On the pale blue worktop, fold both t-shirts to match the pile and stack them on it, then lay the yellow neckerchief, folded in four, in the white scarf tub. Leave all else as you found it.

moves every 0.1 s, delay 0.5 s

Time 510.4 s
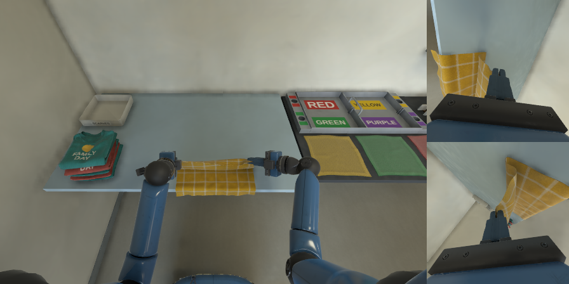C551 R541676363424546545501571430002e563655260 L462669359499571571499429571002e450658244 E500550

R501515488504501500500 L500518486503500500500
R501515489504501500500 L500519486504500500500
R500515489504501499500 L500519487504500500500
R500515489503501499500 L500519488504500500500
R500514491503501499500 L500518490503500500500
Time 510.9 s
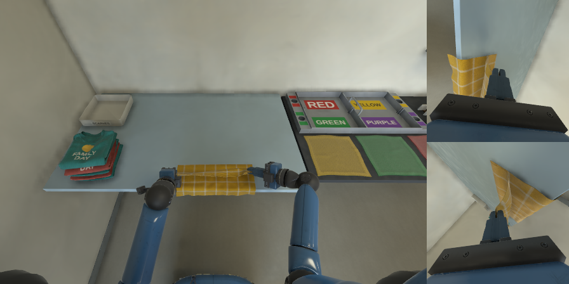C551 R541682357425543549501576435002e561657253 L462677351499565576499424565002e447658231 E500550

R500513493503500500500 L500516491503500500500
R500510495502500500500 L500512494
R500507497 L500509496501500500500
R500503498
R500501499 L500501499
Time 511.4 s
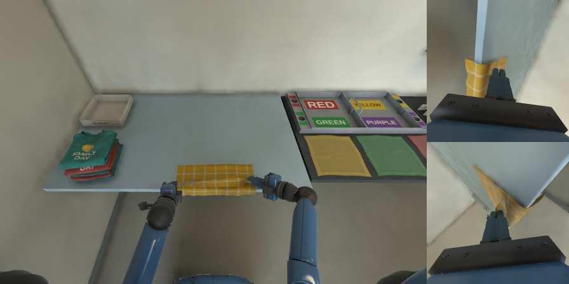C551 R541691350426541554501581441002e558658244 L462689343499559581499419559002e444655218 E500550

hold
hold
hold
R500499499501500500500 L500501499502500500500
R500500498502501499500 L500502498503500500500
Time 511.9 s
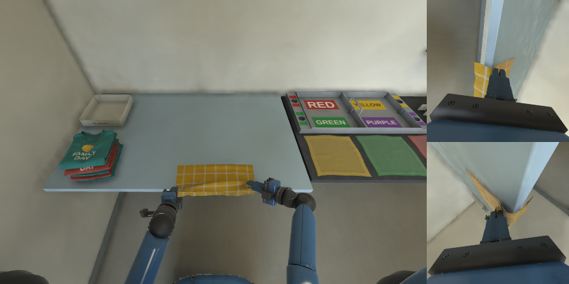C551 R541695349426540555501582442002e558658242 L462693341499557582499418557002e443655216 E500550

R500500497502501499500 L500503497505500500500
R500500496502501500500 L500503497506500501500
R500500496502501500500 L500503497507500501500
R500501496503501499500 L500504496507500500500
R501500497 L500504496506500500500
R501500497502501500500 L500503496506500500500
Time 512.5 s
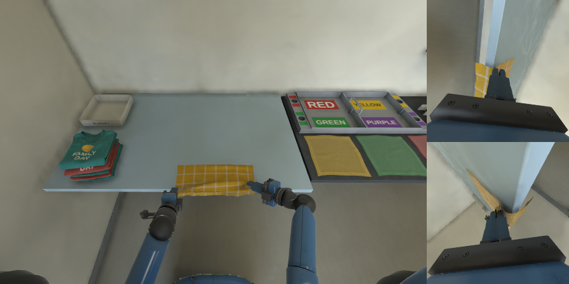C551 R541695348427539556501583444002e557658241 L462694340499555584499416555002e442654215 E500550

R500500497503501500500 L500503496506500500500
R500501497 L500503496505500500500
R500501497501500499500 L500502498504500500500
R500500498501500499500 L500502499
L500501499501500500500
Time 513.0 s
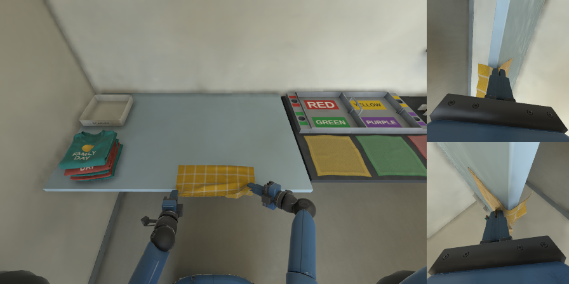C551 R541695346428537559501585448002e556658238 L462696338498543590500410543002e440653211 E500550

hold
hold
hold
hold
hold
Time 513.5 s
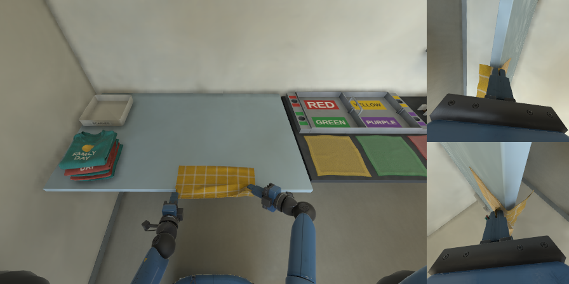C551 R541695345429536560501586450002e555658236 L462697337499538593500407538002e439652210 E500550

L499499501
hold
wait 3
R500500500500500500505 L500500500500500500510
R500499500 L500499500500500500505
R500498501500500500509 L500498501500500500510
